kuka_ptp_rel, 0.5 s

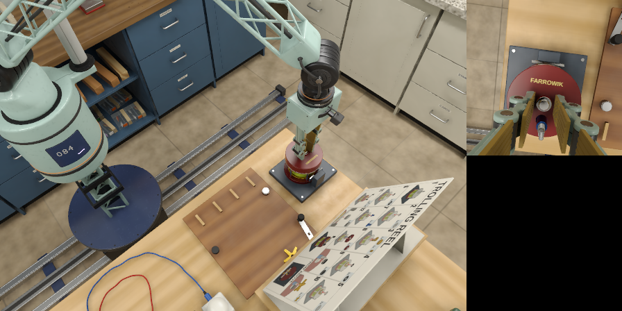R joints -38 51 84 0 46 39, 738 551 142, -1 -1 -100, -1 -100 1, 30. Torso joints 234. Camera 1101 30 1056, -45 31 -83, 65 75 -7

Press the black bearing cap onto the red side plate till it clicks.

PTP_REL {A1 0.12, A2 -1.51, A3 -0.34, A4 0.01, A5 1.87, A6 -0.13}
